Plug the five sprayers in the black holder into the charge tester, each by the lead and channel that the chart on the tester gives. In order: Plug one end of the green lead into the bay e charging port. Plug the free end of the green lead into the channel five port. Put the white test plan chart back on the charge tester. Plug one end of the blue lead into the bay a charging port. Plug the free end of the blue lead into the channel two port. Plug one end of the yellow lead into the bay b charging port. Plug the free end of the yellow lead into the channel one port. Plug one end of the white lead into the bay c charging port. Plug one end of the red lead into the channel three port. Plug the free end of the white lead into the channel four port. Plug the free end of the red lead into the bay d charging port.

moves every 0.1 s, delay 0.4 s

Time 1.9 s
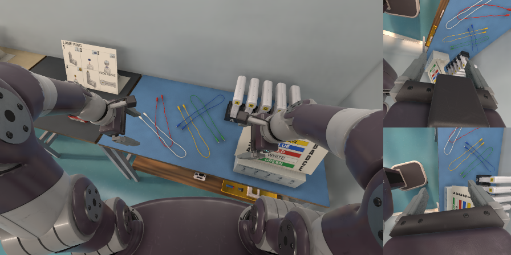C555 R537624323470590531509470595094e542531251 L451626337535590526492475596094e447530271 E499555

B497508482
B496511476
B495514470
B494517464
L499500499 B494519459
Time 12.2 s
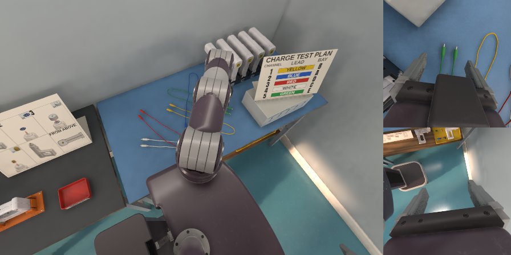C563 R597622239515590540589470534094e535528203 L549718402532594486460500408094e521611366 E563563

L500498498
hold
L500498498
hold
hold
L500498499500500500460
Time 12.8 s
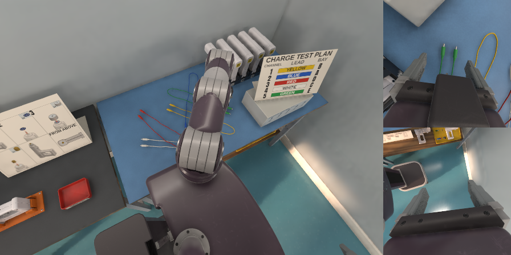C563 R597622239515590540589470534094e535528203 L549718401531594486460500408094e521610366 E563563

L500498499500500500460
L500499499500500500460
L499499499500500500468
hold
hold
L501500499
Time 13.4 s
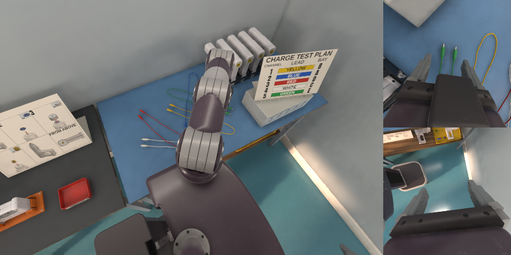C563 R597622239515590540589470534094e535528203 L549718401531594486460500408049e521610366 E563563

L505506500
L509513501501499500500
L512519502501498500500
L513521502
L509520501
